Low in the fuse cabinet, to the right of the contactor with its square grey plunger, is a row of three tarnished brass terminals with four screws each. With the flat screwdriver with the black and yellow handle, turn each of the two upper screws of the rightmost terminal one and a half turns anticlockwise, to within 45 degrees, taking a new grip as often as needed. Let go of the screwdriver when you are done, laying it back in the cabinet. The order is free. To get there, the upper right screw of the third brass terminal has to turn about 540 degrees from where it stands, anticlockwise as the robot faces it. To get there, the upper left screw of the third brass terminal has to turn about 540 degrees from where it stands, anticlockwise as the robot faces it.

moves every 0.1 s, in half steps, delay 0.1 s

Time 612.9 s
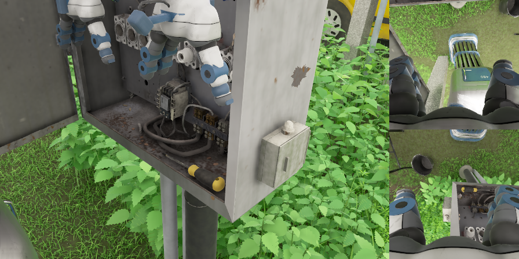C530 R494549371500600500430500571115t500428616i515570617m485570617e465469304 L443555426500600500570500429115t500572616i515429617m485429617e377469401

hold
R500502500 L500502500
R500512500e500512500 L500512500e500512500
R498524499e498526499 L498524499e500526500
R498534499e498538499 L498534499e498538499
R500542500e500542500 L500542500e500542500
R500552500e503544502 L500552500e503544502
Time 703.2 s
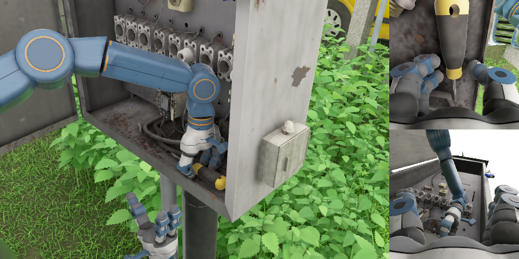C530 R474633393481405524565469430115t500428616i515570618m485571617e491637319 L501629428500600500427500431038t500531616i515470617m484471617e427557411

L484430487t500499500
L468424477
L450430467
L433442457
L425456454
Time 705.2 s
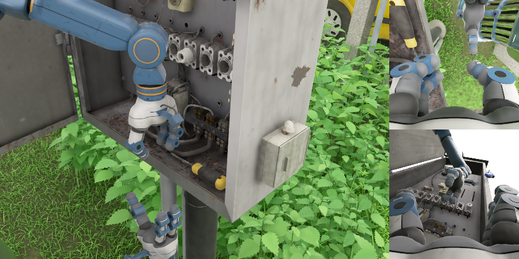C530 R474633393481405524565469430115t500428616i515570618m485571617e491637319 L476604412500600500427500431038t500531616i515470617m484471617e402527409

done
